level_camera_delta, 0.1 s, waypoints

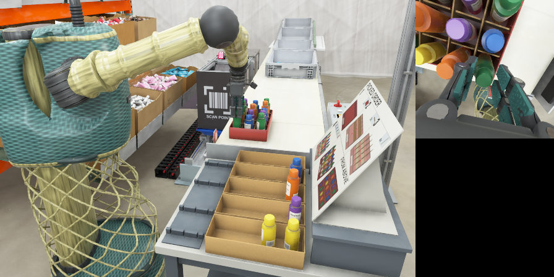R 124 508 1414, 0 100 0, -26 0 -96, 36. Base. Camera 631, -1 41 91, 100 2 0

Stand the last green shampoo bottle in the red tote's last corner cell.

R500500500500499500500 B500500500
